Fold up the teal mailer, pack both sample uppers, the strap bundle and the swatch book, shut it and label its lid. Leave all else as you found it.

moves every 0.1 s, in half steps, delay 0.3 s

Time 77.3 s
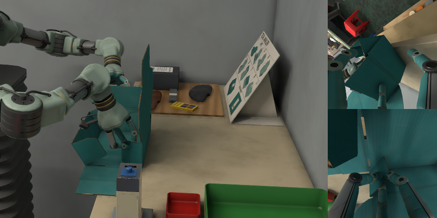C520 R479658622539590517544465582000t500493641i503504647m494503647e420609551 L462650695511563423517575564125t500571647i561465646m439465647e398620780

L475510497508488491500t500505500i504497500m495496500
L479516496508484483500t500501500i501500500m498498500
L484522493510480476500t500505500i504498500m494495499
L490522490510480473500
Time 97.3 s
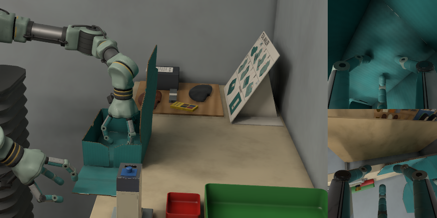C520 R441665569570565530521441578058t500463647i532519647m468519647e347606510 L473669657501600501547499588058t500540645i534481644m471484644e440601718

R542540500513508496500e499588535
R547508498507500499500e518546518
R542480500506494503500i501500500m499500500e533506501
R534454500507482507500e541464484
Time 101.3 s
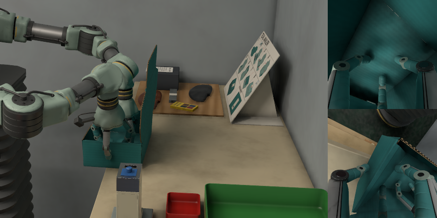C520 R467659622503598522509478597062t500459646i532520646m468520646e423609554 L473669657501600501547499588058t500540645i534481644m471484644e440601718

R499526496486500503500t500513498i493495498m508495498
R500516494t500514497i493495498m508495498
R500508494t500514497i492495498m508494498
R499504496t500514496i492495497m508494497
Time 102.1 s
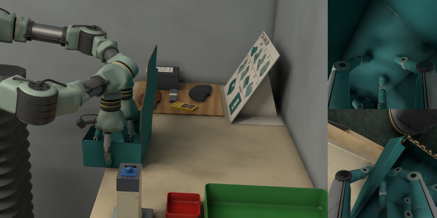C520 R466666620500600499509501600030t500469645i516510642m484511642e428605562 L473669657501600501547499588058t500540645i534481644m471484644e440601718

R499498493t500518494i491491495m509491494
R499496493t500519493i490490494m510490494
R500496492t500519492i490489493m511489493
Rt500520492i489488493m511488493
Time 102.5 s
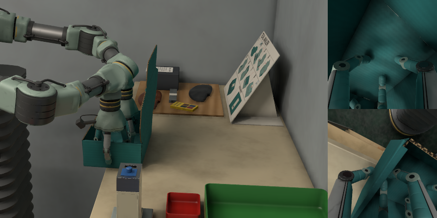C520 R466665619500600500509500600024t500472646i512511642m488511642e427605561 L473669657501600501547499588058t500540645i534481644m471483644e440601718

R500496494t500521491i489487492m511487492
R500496494t500521491i488486491m511486491
Rt500522490i488486490m512485490
Rt500522490i487485490m513485490
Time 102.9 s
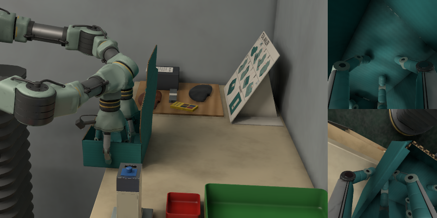C520 R466665618500600500509500600020t500475645i508512641m493512641e427605560 L473669657501600501547499588058t500540645i534480644m471483644e440601718

Rt500523489i486486489m514486489
Rt500523489i485486489m514486489
Rt500523488i484487488m516487488
Rt500523488i483488487m517488487
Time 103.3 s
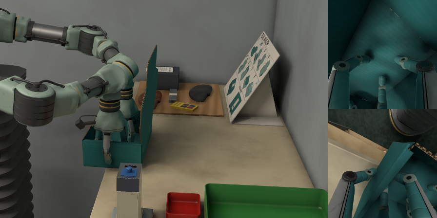C520 R466665618500600500509500600012t500478645i506509641m494509640e427605560 L473669657501600501547499588058t500540645i534480644m471483644e440601718

Rt500523488i482490487m518490487
Rt500524487i481490486m519490486
Rt500525486i480489484m520489484
R501498507t500526485i479488483m521488483
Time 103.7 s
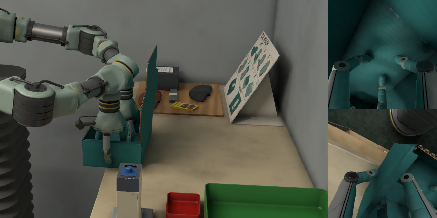C520 R466665617500600500509500600004t500482644i506502640m495502640e426605559 L473669657501600501547499588058t500540645i534481644m471484644e440601718

R501502507t500526484i478488482m521488482
R500508506
R500516506
R500522506
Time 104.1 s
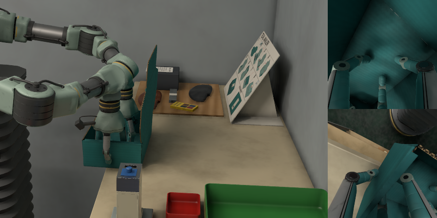C520 R466665617500600499509500600003t500483645i506502641m495503640e426605559 L473669657501600501547499588058t500540645i534481644m471483644e440601718

R500530506
R500536506
R500544506
R500546506t500525486
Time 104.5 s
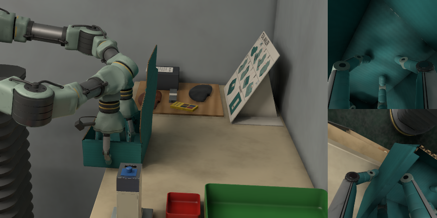C520 R466666617501600500510500600003t500483645i505503640m495503640e426605559 L473669657501600501547499588059t500540646i534481644m471484644e440601718

R500546506
hold
R499536507
hold
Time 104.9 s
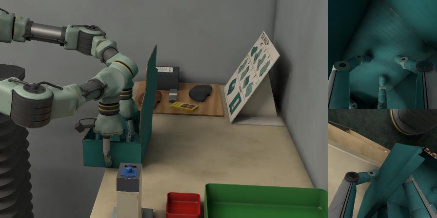C520 R466668616501600499510501600002t500484643i505503641m496504640e426606560 L473669657501600501547499588059t500540646i534481644m471484645e440601718

hold
R499532507 L497522503
R499528507 L500508503t500500501i501499502
R499520507 L504492504497502497500i502499502m494496502
R499514507 L513478504497504492500t500502501i503498502m494496502
R499508507 L527474504497510480500i504498501m494496501
R497504506 L538474504497512472500t500502500
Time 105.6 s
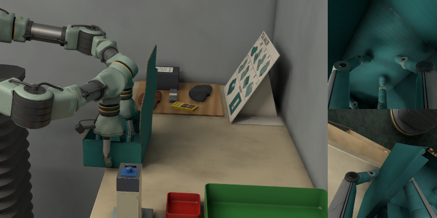C520 R466668616501600499510501600002t500484643i505503641m496503640e426607560 L473669657501600501547499588059t500541646i533481645m470483645e440601718

R497502503 L545482505497514466500
R500502503501498499500 L545490505498514467500
R507502501500496500500m521486482 L540494505500510475500
R516502501500494500500 L533496504500504483500
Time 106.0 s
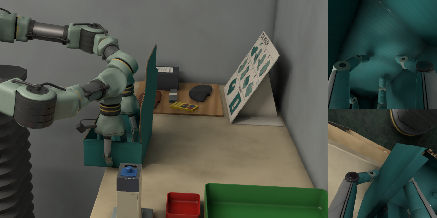C520 R467668617500600499509501600003t500485644i505504641m496504640e426606560 L477666657509600499551496586068t500542647i537479646m464479647e440599720

R524502498500494500500 L525498503500498492500
R527502498500494500500 L523498503499494496500
R523502497i478485480 L517498500
R517502497500496500500m521485481 L511498500500496500500
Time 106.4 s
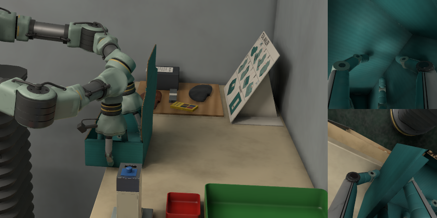C520 R468668617500600499508501600003t500485644i505505642m496505641e427606560 L485665658525597498555488583069t500543647i537479646m463478646e440598722

R510502499 L506498500
hold
hold
hold
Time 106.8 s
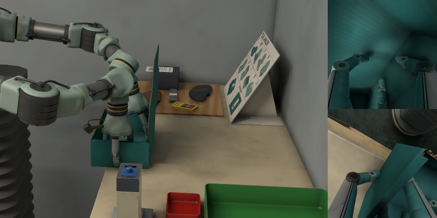C520 R472667617500600500505500600003t500486644i505505642m496505641e428605562 L488665658526597498552487584069t500543647i537479646m463478646e440599721

hold
B505502500
B513506500
B523510501
B532513501
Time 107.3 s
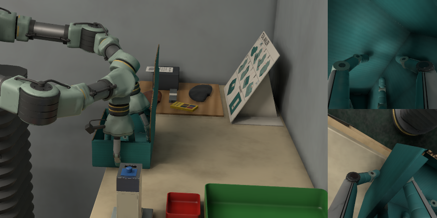C520 R473667617500600500504500600003t500486644i505505642m496505641e428605562 L489665658526597499552487584069t500543647i537479646m463478646e440599720

B540516501
B545519501
B548520501
B549521501
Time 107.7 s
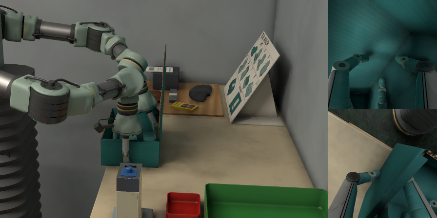C520 R481667620500600500504500600003t500486644i505505642m496505641e437605566 L497664661526597499552487584069t500543647i537479646m463478646e449599724

B548520501
B545519501
B541517501
B534514501
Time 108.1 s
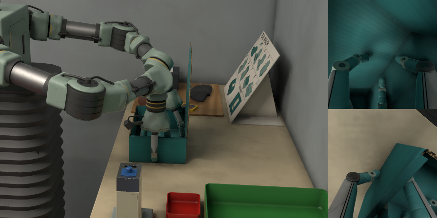C520 R502667628500600500504500600003t500486644i505505642m496505641e457605574 L518665669526597499552487585069t500543647i537479646m463478646e469599731

B525510501
B516507500
hold
hold
